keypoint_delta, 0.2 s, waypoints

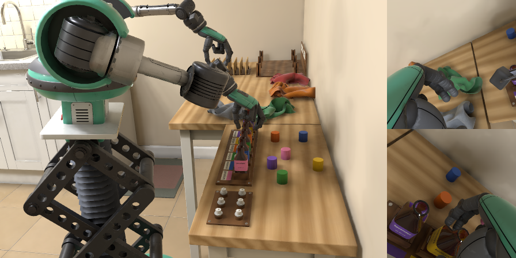R 154 459 1213, -1 100 1, 98 1 -20, 44, tips 15 17 124, 24 76 125, 6 76 125, -10 41 61, -21 39 57. L 70 273 1394, -1 100 -1, -99 -1 -10, 43, tips 15 -18 125, 24 -76 126, 7 -76 125, -10 -40 66, -21 -39 60. Camera 524, -2 35 93, 100 7 0

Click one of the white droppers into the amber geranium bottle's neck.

R500500500495500501504500499t500500499i500499500m500500500r500498503l501499502 L500500500505500500496500500t500500500i500499500m500499500l500500500
